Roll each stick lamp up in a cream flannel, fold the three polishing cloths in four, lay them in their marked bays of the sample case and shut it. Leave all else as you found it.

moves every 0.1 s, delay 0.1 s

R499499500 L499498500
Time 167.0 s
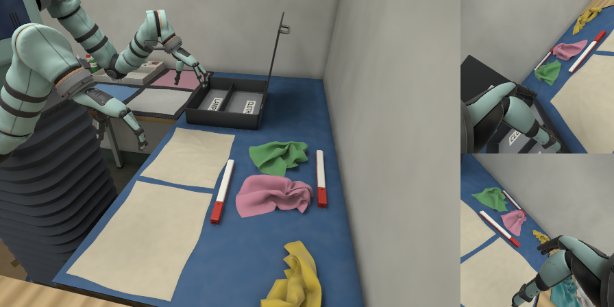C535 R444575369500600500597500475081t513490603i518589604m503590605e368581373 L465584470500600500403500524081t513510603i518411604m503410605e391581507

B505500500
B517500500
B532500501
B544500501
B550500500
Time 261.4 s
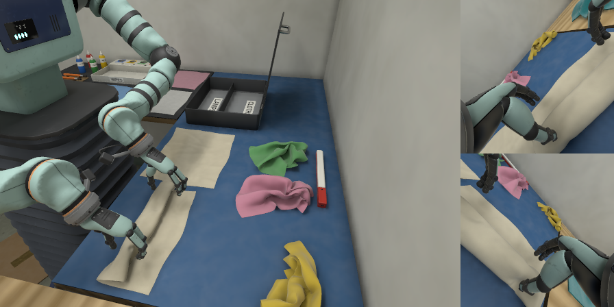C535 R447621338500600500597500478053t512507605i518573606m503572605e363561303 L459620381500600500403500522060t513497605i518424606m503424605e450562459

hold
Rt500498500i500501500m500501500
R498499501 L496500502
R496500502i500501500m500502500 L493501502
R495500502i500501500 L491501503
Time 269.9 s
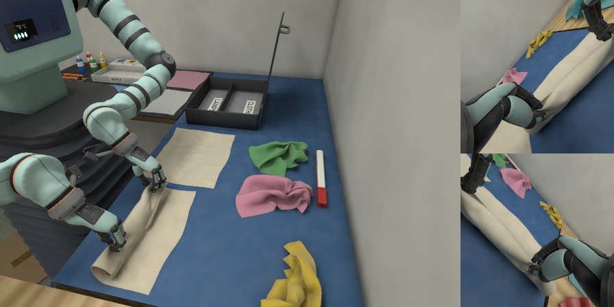C535 R438621340499600500597501478000t513536603i517548605m504547604e357561302 L448621384500600499403500522000t513465603i517454605m503455604e445567461

R491501503 L492501503
R492500503 L492501503
R492500503 L492500503
R493501502 L492500503
R494501502 L493501503
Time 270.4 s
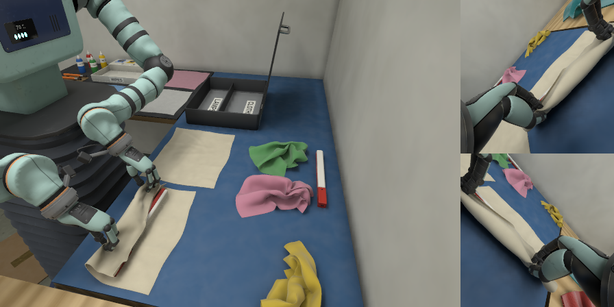C535 R434622341499600500597501478000t513536603i517548605m504547604e353560303 L444622385500600499402500522000t513465603i517454605m503455604e443569461

R495500502 L495500502
R496499502 L496500502e501499498
hold
hold
hold
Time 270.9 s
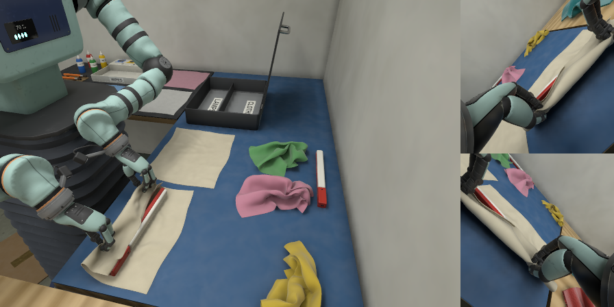C535 R432623342499600500597501478000t512536603i517548605m504547604e352560303 L441623385500600500403500522000t513465603i517454605m503455604e443570461

hold
hold
hold
R501496501499500498500 L501496500500501498500
R503493500499501497500 L503493500500501497500
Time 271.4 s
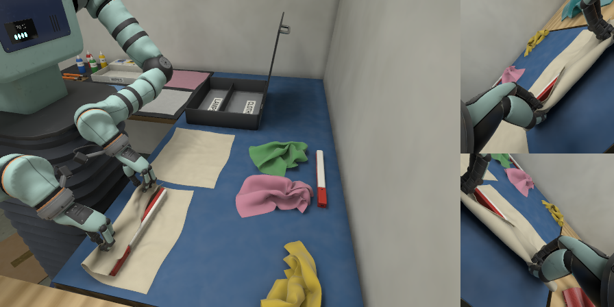C535 R432623342500600500597500478000t512536603i517548605m504547604e352560303 L442623385500600500403500522000t513465603i517454605m503455604e443570461

R504491500499501496500 L505491500499500496500
R505491500499500495500 L506490499499500495500
R506490500499500495500 L505489499499501495500
R506489499498501495500 L505489499499501495500
R506490499498501494500 L506491500499500495500
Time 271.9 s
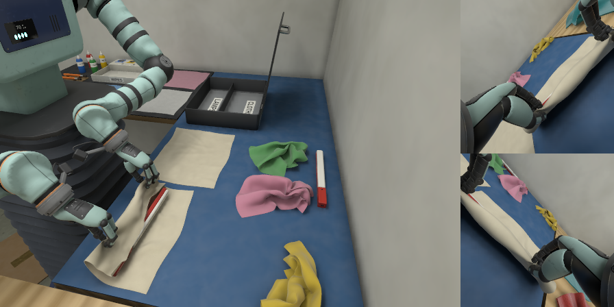C535 R435618341508600498597492477000t512536603i517548605m504547604e351561303 L445618384508600498403508524000t513465603i517454605m503455604e443569461

R505491500499500494500 L506491500499500495500
R505492500499500495500 L506492500499500495500
R505492499498500495500 L506493499498500495500
R505493499498500495500e501499499 L506493499498500495500
R505493500499500495500 L507493499499500494500
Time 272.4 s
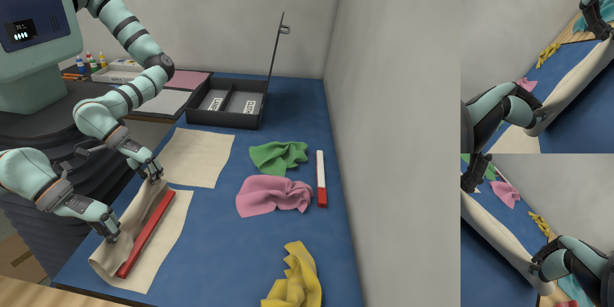C535 R439614340518598495595482477000t512536603i517548605m504547604e350561304 L449614383517598496404518523000t513465603i517454605m503455604e444568461

R505493500499500495500 L507493499499500494500
R505493500498500495500 L506493499498500495500e504495498
R505493500498500495500 L506494500498500495500
R504494500499500495500 L505495500499500496500
R503495500499500496500 L504495500499500497500
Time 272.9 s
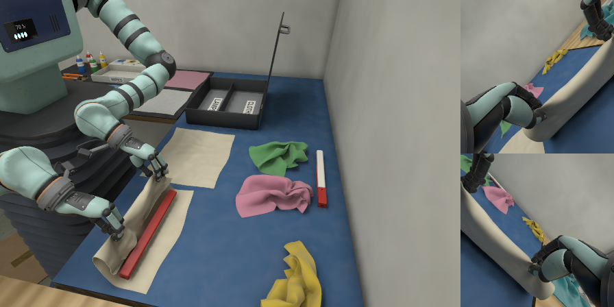C535 R443611339527596493593472477000t512536603i517548605m504547604e350561305 L453611382527596494407528523000t513465603i517454605m503455604e446566460

R502496500499500497500 L503495500499500497500
L502497501
R500498501
hold
hold
R503499500 L503499500
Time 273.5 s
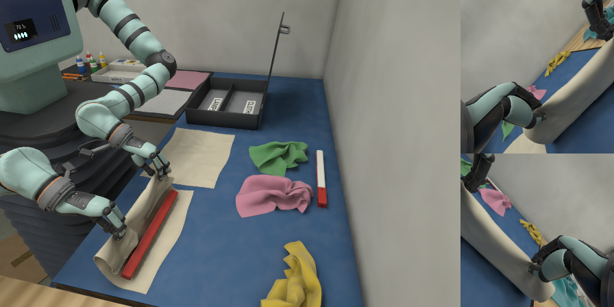C535 R444610339530595492592469477000t512536603i517548605m504547604e349562305 L455610382530595493408531523000t513465603i517454605m503455604e446566460

R507499499 L506499499
R510499498 L509500498
R512499498500500501500 L511500498500500501500
R513500498 L512500498e508491497
R513499498501500501500 L512500498500500501500
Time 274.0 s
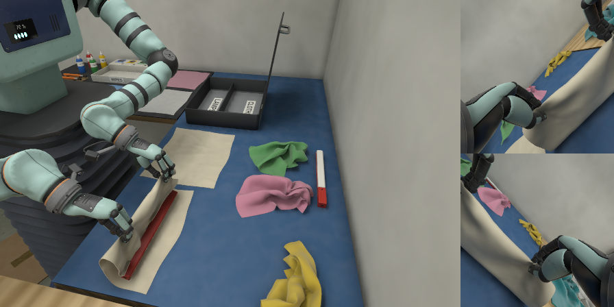C535 R448611338529595492593470477000t512536603i517548605m504547604e353563305 L459611381530595493407530523000t513465603i517454605m503455604e448564459

R512499498 L511500498
R510500498500499501500 L509500499500500501500
R507500499500499501500 L507500500
R504500500500500501500 L505501500500500501500
R502502500500500502500 L501502500500500502500
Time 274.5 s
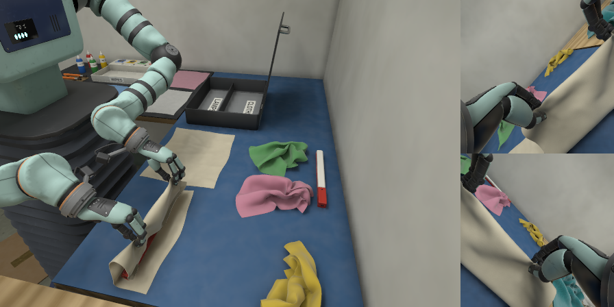C535 R454612336527596494593472478000t512536603i517548605m504547604e359563304 L465612380528596494407529523000t513465603i517454605m503455604e451560458

R500504501501500502500 L499504501501500502500
R499505501501500502500 L499506501501500503500
R498506501500500503500 L499507501500500503500
R498507501500500504500e506499498 L498506501500500503500
R498506502501500503500e506498498 L498506502501500503500e502497498
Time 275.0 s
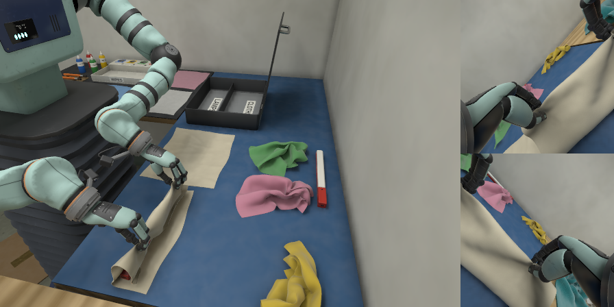C535 R455615336523597494594476477000t512536603i517548605m504547604e360563305 L465615379523597495406524523000t513465603i517454605m503455604e451560458

R498504502501500503500 L498505502501500504500
R497504502501500504500 L497503502501500504500
R495504502501500504500 L495503502501500504500
R494503502501500504500 L494503502501500504500
R493502502501500504500 L493503503501500504500
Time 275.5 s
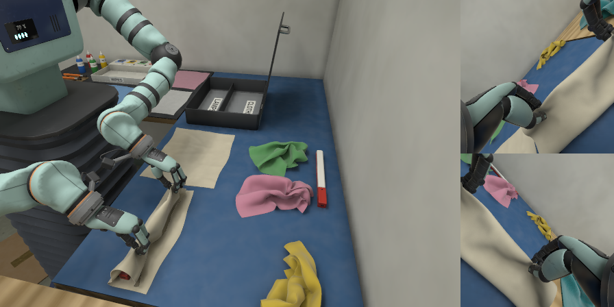C535 R453619337516599496596483477000t512536603i517548605m504547604e362563304 L463619380516599497404517523000t513465603i517454605m503455604e451560457

R493502503501500504500 L493503503501500504500
R494502503501500504500 L494503503500500504500
R494502502501500504500 L494502502500500504500
R495501502500500503500 L495501502501500503500
R496500502500500502500 L495500502501500502500
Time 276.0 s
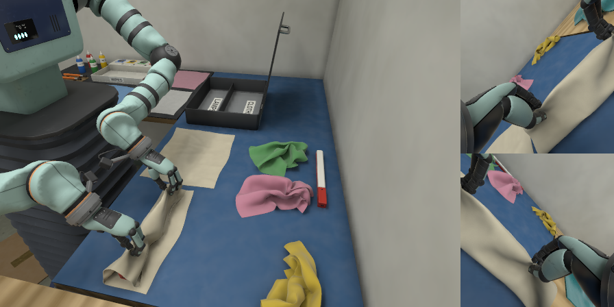C535 R450621337509600498597491477000t512536603i517548605m504547604e362562303 L460621381509600498403509523000t513465603i517454605m503455604e450561458

L497500502
R498499501
R499499501
hold
hold
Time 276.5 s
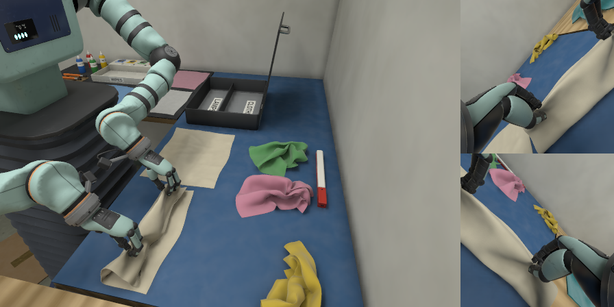C535 R448622338507600499597493477000t512536603i517548605m504547604e362562303 L459622381507600499403507523000t513465603i517454605m503455604e450561458

L499498501
R498499501500500501500t501507498i500493498 L498498501t501493498i500507498m501501500
R497499501t501503499i500495498m500499500 L497499501500500501500t500500499i500501499m500498501
R497498502t501496501i501500500m500503501 L497499502t500505501i500497500m500495501
R497499502500500501500t500490501i501505500m500506501 L497499502500500501500t500510501i500493500m500492501
Rt500492501i500504500m500504501 L497499502t500508502i500494501m500496501
R498499502500500501500t500489501i500508501m500507501 L497499502500500501500t500509501i500492501m500494501
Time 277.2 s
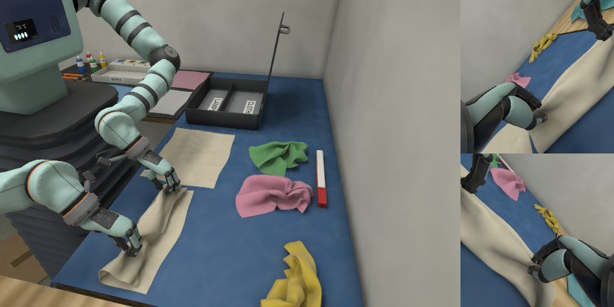C535 R447622338505600499597495477004t513533604i518548605m504549605e362562303 L458622381506600499403506524005t513469604i518452605m503450605e450562458

R497499502t500496500i500503500m500502500 Lt500503500i500497500m500498500
R498499501500500501500t500493500i500507500m500506500 L498499501500500501500t500506500i500494500m500494500
R499498501t500498500i500502500m500502500 L499499501500500501500t500501500i500499500m500499500
R500497501501500502500t500494500i500506500m500506500 L500497501500500501500t500506500i500494500m500494500
R500495501t500497500i500502500m500503500 L500495501500500502500t500502500i500499500m500498500
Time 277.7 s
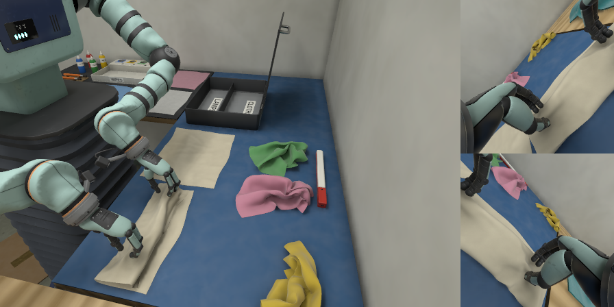C535 R447622338504600499597496477022t512522604i518557605m503556605e362562303 L457622381504600499403504524022t513478605i518443605m503444605e450562459

R501493501500500502500t500494500i500505500m500506500 L501494501500500502500t500506500i500494500m500494500
R502493501500500502500t500498500i500502500m500502500 L502493500500500502500t500501500i500499500m500499500
R502494500t500495500i500505500m500505500 L502493500t500506500i500494500m500494500
R503494500500500501500t500498500i500502500m500502500 L502495500501500501500t500502500i500499500m500499500
R504496500t500495500i500504500m500504500 L503497500t500505500i500495500m500495500
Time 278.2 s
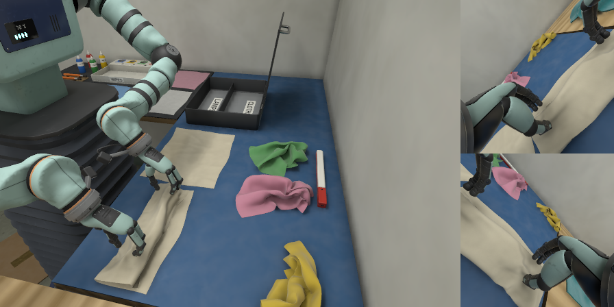C535 R447620338500600500597500477032t512517604i518562605m503562605e364561302 L458620381501600499403501524031t513482605i518439605m503439605e451561459

R504498500t500497500i500502500m500502500 L505498500t500502500i500499500m500499500e504495498
R505499499t500496500i500504500m500504500 L506498500t500504500i500496500m500496500e504494498
R506499499i500502500m500502500 L506499499t500502500i500499500m500499500
R506498500t501497500i500503500m500503500 L505499499t500504500i500496500m500496500
R504499500 L504499500
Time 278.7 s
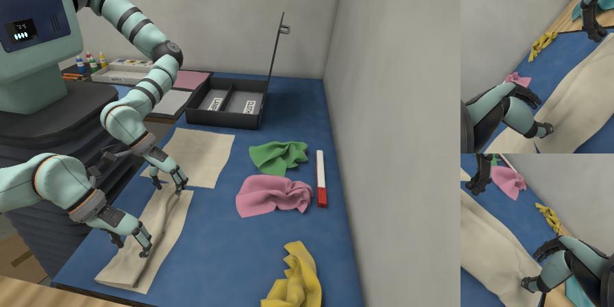C535 R451619337499600500597501477042t512512604i518566605m503567605e367560302 L461619380500600500403500523040t512487605i518434606m503434606e452559458

R502499500i500502500
hold
hold
hold
R501500501t500499500i500501500m500501500 L502500500t500501500i500499500m500499500
R503501500t500498500m500502500 L504502500t500502500
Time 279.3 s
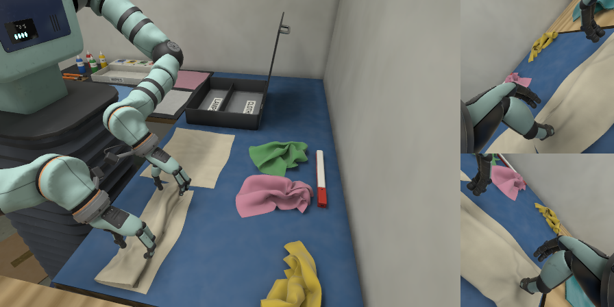C535 R452619337500600500597500477045t513510604i518568605m503568605e368561302 L462619380500600500403500524046t512490605i518432606m503432606e452558458

R505503499i500501500 L505503500
R506504500500501499500i500502500 L505503499i500498500m500498500
R504503500 L504504500
R502503500i500501500 L503504501499500500500i500499500
R501503501 L501504501
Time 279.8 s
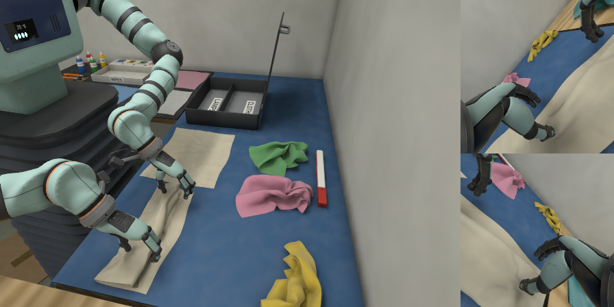C535 R455622336500600500597500476049t513509604i518570605m503570605e370562303 L465622379500600500403500524049t512491605i518430606m503430605e452558457

R499504501 L499504501
R498504501 L498504501
R498504502 L498504502
R497504502 L497504502
R497505502 L497505502t501498500
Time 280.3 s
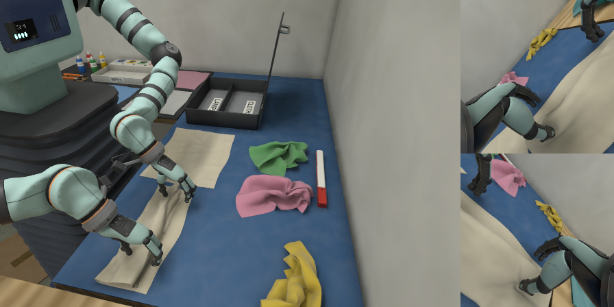C535 R455625336500600500597500476050t513508604i518571605m503570605e370563304 L465625379500600500403500524052t512494604i518429606m503429605e451559457

R498504501 L497504501
R497503501 L497503502
R497502502 L497502502
R497501502 L498501501
L499500501
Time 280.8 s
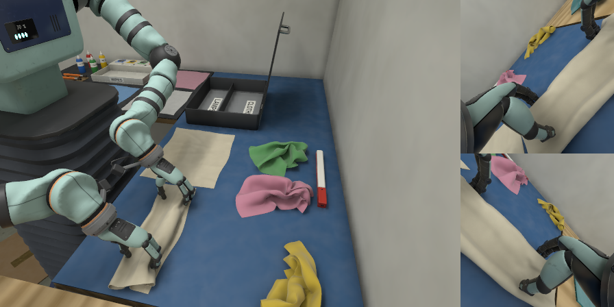C535 R453628336500600500597500476050t513508604i518571605m503571605e368564305 L463628380500600500403500524050t513492604i518429606m503429605e450561457

hold
hold
R499499501499500498500 L499499501499500497500
R499498501499499496500t500499500i500501500m500501500 L498499501499500495500t500501500i500499500
R498498501499499494500 L498498501499500494500e499501498
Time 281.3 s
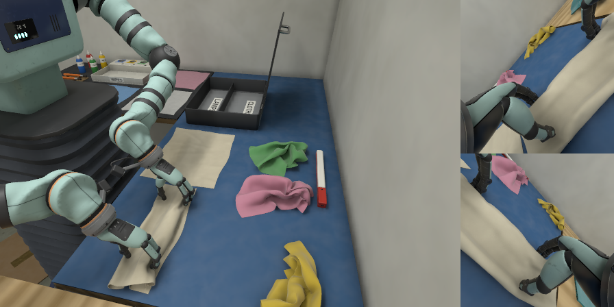C535 R453628337501600500597499476050t513508604i518571605m503571605e368565306 L463628380502600499403502524050t513492604i518429606m503429605e450561457

R498499501498500493500 L498499502499500493500
R498499501498500494500 L498499502499500494500
R498498501499500496500t500498500i500502500m500502500 L498498501499500496500t500502500i500498500m500498500
Re499499499 L498499501499500498500
R499499502 Lt500503500i500498500m500497500
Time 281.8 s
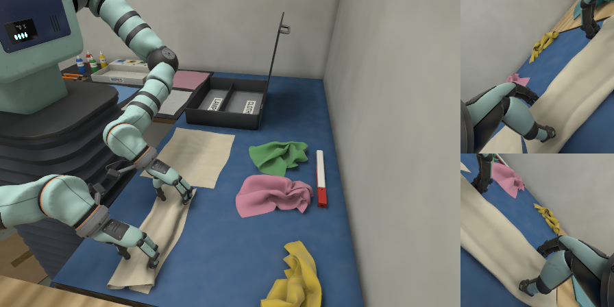C535 R453628336511599498597488477052t513507604i518572605m503572605e363566307 L463628380512599498404512524052t513493604i518428606m503429605e449562456

R498499502t500497500i500503500m500503500 L498499502t500503500i500497500m500497500
R497498501i500502500m500502500 L498498502t500504500
R497498501t500495500i500504500m500504500 L497498502t500506500i500496500m500496500
R497498502t500497500i500501500m500501500 L496498502t500504500i500498500m500498500
R496498502t500493500i500504500m500504500 L496498501t500504500i500496500m500496500
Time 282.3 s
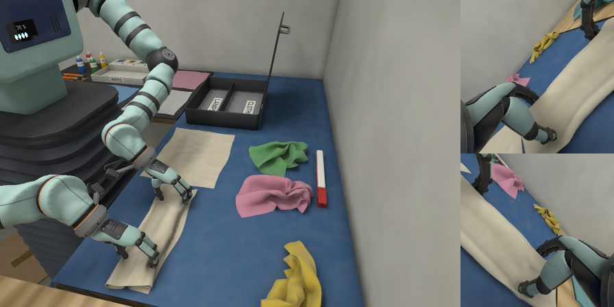C535 R452628337512599498596488477058t513505604i518575605m503575605e363566306 L462628380512599497404513523060t512497605i518424606m503425605e448563457

R496499502t500495500i500501500m500501500 L497499501m500497500
R496499502t500495500i500505500m500505500 L497499502t500503500i500496500m500496500
R496498502t500499500i500502500m500502500 L496498502t500503500m500497500
R496498501t500497500i500505500m500505500 L496498502t500505500i500497500m500496500
R496498502t500498500i500502500m500503500 L496498502i500497500
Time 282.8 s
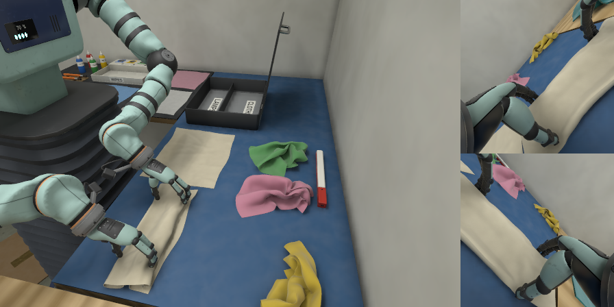C535 R450628337512599498596488477070t512498604i518580605m503580605e361566307 L460628381512599497404513523070t512502605i518419606m503420606e448564457

R497497502t500496500i500504500m500505500 L496498502t500503500i500497500m500496500
R497498502t500498500m500502500 L496498502t500502500i500497500m500497500
R497498502t500496500i500504500m500504500 L497499502t500503500i500497500m500496500
R497498502t500498500m500502500 L497499502i500497499
R497499501t500496499i500503499m500504500 Lt500503499i500498499m500497500
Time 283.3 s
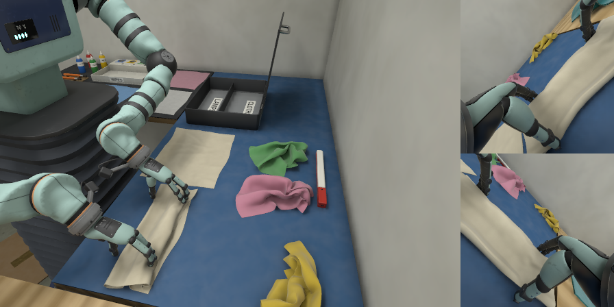C535 R449627338512599498596488477079t512494604i518585605m503585605e360566307 L459628381512599497404513523080t512507604i518414605m503414606e447564458

R498499501 L498498501
hold
R499498501
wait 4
Li500496499
hold
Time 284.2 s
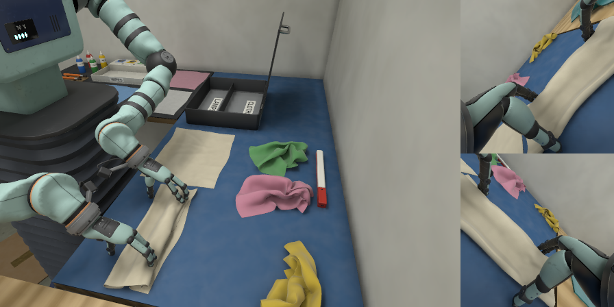C535 R448628338512599498596488477081t512490603i518588604m503589606e359566306 L458628381512599497404513523081t512510603i518415606m503412606e447565458

hold
hold
hold
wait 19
R501495500500500503500t501503501i499498501m500497500 L501495500501500503500t500498501i500502501m501501500
R503491499501500506500t501506501i499494501m500498500 L502491498501500506500t500493502m501500500e507492497
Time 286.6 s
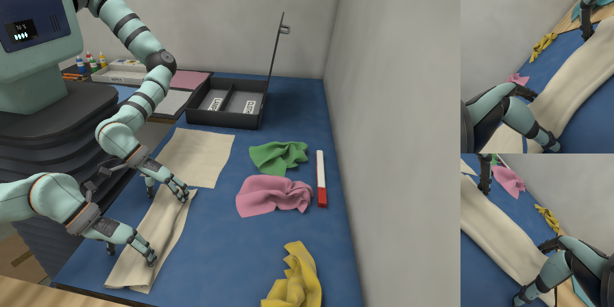C535 R448628338512599498596488477081t512490603i518588604m503589606e359566306 L458628381512599497404513523081t512510603i518412605m503412606e447565458

R504488499502500507500m500496500 L503488496501500508500t501488503i499505502m500502500
R505486499502500508500t500507501i500494501m500496500 L504487496502500509500t500495500i500504500m500504499
R506486498502500509500i500497500m500496500 L505487496503500509500t500497499i500504500
R506487498502500510500t500506500i500496500m500496500 L505488496502500509500t500500499i500504499m500506500
R505490497502500509500m500496500 L505490496502500509500t500498499i500504498m500506500
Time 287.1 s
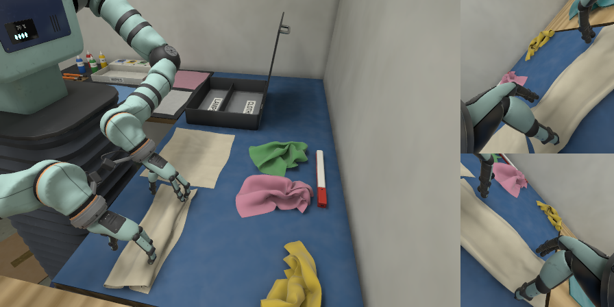C535 R450622337498600501597502476072t513497605i517581606m503584605e367561303 L460622379498600501403497523071t513501605i518419607m503415605e450560456

R506493497502500509500t500504500i500496500m500495500 L505493496502500509500t500495500i500505498m500506500
R507496498501499508500t500504500i500496500m500495500 L505496496502500508500i500500499m500505500
R507498498501500507500t500505500i500496500m500495500e517493498 L506498497502500507500t500495500i500504500m500505500
R507499498502500507500i500496500m500495500 L507499497501500507500t500495500i500505500m500505500
R508499498502500507500t500504500i500496500m500495500 L507499496501500506500t500495500m500505500
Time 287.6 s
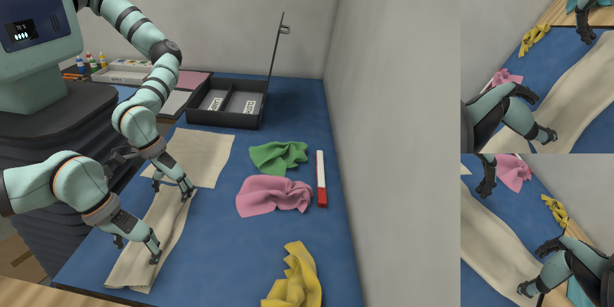C535 R453620335482598504596519477059t513504605i517575606m503577605e376558301 L462620376481598505405481523061t513496605i518424605m504423605e452557454

R509499498501500507500t500504500i500496500m500495500 L507499496501500506500t500495500i500505500m500505500
R508499497501500507500t500504500i500496500m500495500 L507500496501500507500t500496500i500505500m500505500
R508500497502500506500t500504500i500496500m500495500 L507500496502500506500t500496500i500505500m500505500
R508500498502500505500t500504500i500496500m500495500 L507500497501500505500t500496500i500505500m500505500
R507500499501500505500t500504500i500496500m500495500 L506500497501500505500t500496500i500504500m500505500
